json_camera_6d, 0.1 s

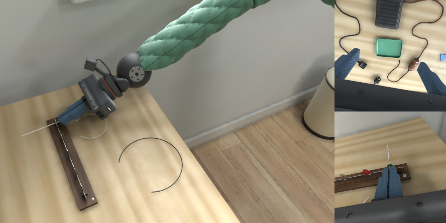R -254 16 779, -82 57 -4, -49 -67 56, 1. L 1 341 213, -6 67 74, -40 -69 60, 110. Camera 1416, 7 -67 -74
{"right": {"position": [-0.254, 0.016, 0.779], "rotation": [-0.294, -0.483, -0.825, -0.486, -0.667, 0.564], "gripper": 0.001}, "left": {"position": [0.001, 0.341, 0.213], "rotation": [-0.913, 0.260, -0.313, -0.403, -0.694, 0.597], "gripper": 0.110}}

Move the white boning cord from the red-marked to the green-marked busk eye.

{"right": {"position": [-0.254, 0.016, 0.779], "rotation": [-0.295, -0.482, -0.825, -0.487, -0.667, 0.564], "gripper": 0.040}, "left": {"position": [0.002, 0.341, 0.213], "rotation": [-0.913, 0.260, -0.313, -0.402, -0.694, 0.597], "gripper": 0.110}}
